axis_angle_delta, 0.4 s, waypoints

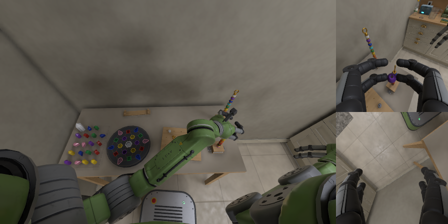R 300 -634 219, 0 0 -100, 51 86 0, 126, tips 18 -74 147, 18 74 147, -18 74 147, -18 -74 147. L 419 -258 316, 50 -69 -53, -81 -59 0, 15, tips 18 16 131, 18 -16 131, -18 -16 131, -18 16 131. Base. Camera 104 1 816, 58 4 -81, 6 -100 0

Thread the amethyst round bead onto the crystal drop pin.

right position: 0.0 0.0 0.0
left position: 0.1 -1.8 -0.2; rotation: 0.05 0.11 0.99 0.9; gripper: 1.5; thumb: 0.0 0.0 0.0; index: 0.0 0.0 0.0; middle: 0.0 0.3 -0.1; ring: 0.0 -0.4 -0.1
base: 0.0 0.0 0.0
